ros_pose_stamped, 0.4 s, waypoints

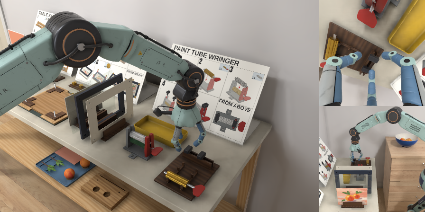R 630 -92 80, 4 1 -100, 97 23 5, 55, tips 0 -36 147, 30 17 146, -30 17 147. Base. Camera 63 -639 697, 55 66 -52, 77 -64 0
pose: {position: {x: 0.6298, y: -0.0923, z: 0.0799}, orientation: {x: 0.621, y: 0.784, z: 0.018, w: 0.014}}
gripper: {position: 0.0546}
thumb: {thumb_x: 0.0000, thumb_y: -0.0358, thumb_z: 0.1466}
index: {index_x: 0.0304, index_y: 0.0174, index_z: 0.1462}
middle: {middle_x: -0.0304, middle_y: 0.0174, middle_z: 0.1466}
base: {forward: 0.0000, left: 0.0000, turn_left: 0.000}

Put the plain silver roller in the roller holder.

pose: {position: {x: 0.5587, y: 0.0409, z: 0.1221}, orientation: {x: 0.613, y: 0.787, z: 0.057, w: 0.048}}
gripper: {position: 0.0593}
thumb: {thumb_x: 0.0000, thumb_y: -0.0375, thumb_z: 0.1465}
index: {index_x: 0.0328, index_y: 0.0190, index_z: 0.1461}
middle: {middle_x: -0.0328, middle_y: 0.0190, middle_z: 0.1465}
